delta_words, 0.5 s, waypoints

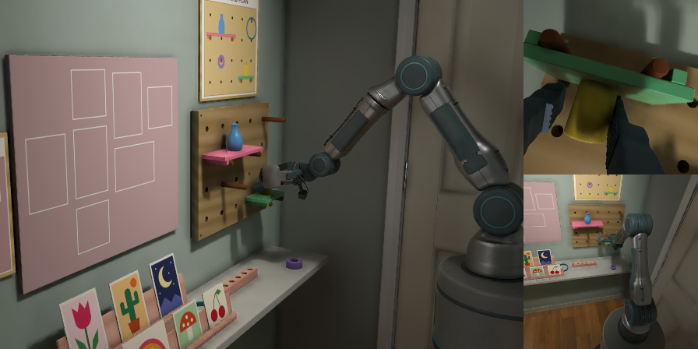R 3 410 1858, -78 41 48, -53 0 -85, 54. Base. Camera 665, 0 19 98, 100 -2 0

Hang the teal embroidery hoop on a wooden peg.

R right 55 up 11 near 52 ccw 2 tipright 3 B500500500
